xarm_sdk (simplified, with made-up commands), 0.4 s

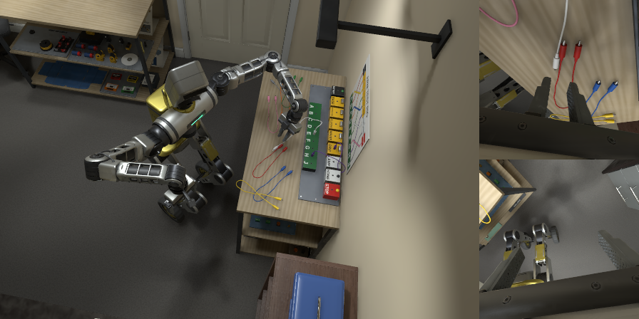R 339 -318 335, 0 0 -100, 0 -100 0, 110. L 389 309 101, -7 -34 -94, 98 -21 0, 26. Base. Camera 836 -627 1634, -30 39 -87, 77 64 3
right.set_servo_cartesian([339.0, -318.4, 335.0, -179.9, 0.0, 0.0])
right.set_gripper_position(850)
left.set_servo_cartesian([388.6, 308.5, 100.7, 180.0, 20.3, 78.0])
left.set_gripper_position(198)
base.move(0.0, 0.0, 0.0)

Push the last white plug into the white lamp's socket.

right.set_servo_cartesian([339.0, -318.3, 334.9, -180.0, 0.0, 0.0])
left.set_servo_cartesian([376.1, 292.0, 58.8, 180.0, 39.3, 83.4])
